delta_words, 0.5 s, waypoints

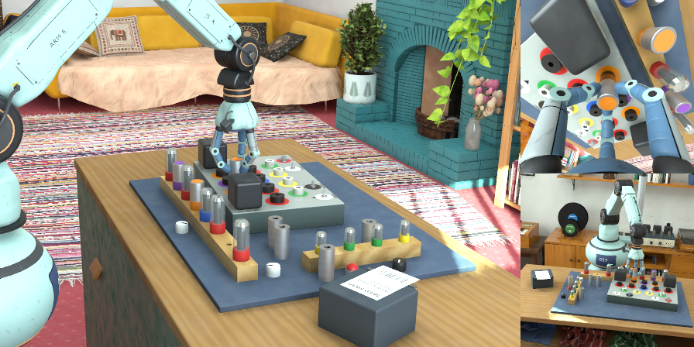R -43 524 1672, 0 100 2, -73 -1 68, 24, tips 0 -19 145, 17 11 145, -19 11 146. Base. Camera 646, 0 31 95, 100 -1 0

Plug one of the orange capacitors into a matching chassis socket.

R up 1 open 23t500488500i512506500m491505500 B500500500
